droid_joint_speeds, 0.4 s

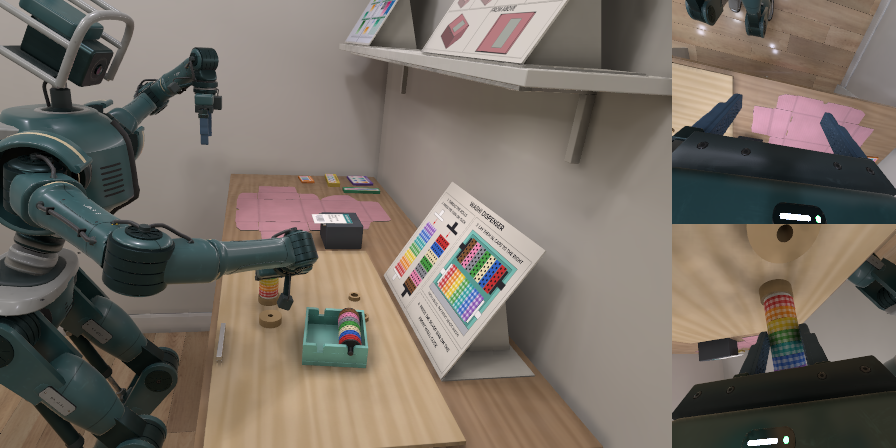R joints 81 50 -95 88 -42 64 96, 459 -127 83, -21 76 -62, -97 -26 1, 42. L joints 138 78 -99 124 -60 115 -129, 288 331 293, 0 0 -100, 0 100 0, 110. Torso joints 331. Base. Camera 414 -1104 581, 17 92 -36, 99 -16 7

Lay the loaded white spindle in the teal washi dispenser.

[0.15, -0.03, 0.02, -0.06, -0.02, 0.24, 0.03, 0.70, 0.00, 0.00, 0.00, 0.00, 0.00, 0.00, 0.00, 0.00, 0.000, 0.000, 0.000, 0.000]
